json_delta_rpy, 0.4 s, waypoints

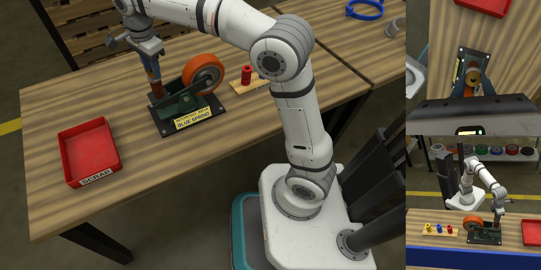R 520 -275 231, 0 -1 -100, 74 -68 0, 35. Base. Camera 320 321 741, 6 -57 -82, -100 -3 -6

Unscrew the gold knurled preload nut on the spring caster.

{"arm": {"position": {"x": 0.1, "y": 1.0, "z": -0.4}, "rotation": {"roll": 0.5, "pitch": 0.3, "yaw": 57.5}, "grip": 0.24}, "base": {"forward": 0.2, "left": 0.0, "turn_left": 0.0}}
